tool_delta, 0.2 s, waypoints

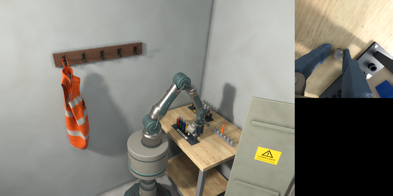R 451 1206 1479, 0 100 0, -68 0 -74, 38. Base. Camera 1218, 0 49 87, 100 0 0

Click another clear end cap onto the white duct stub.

R500500500500500500462 B500500500
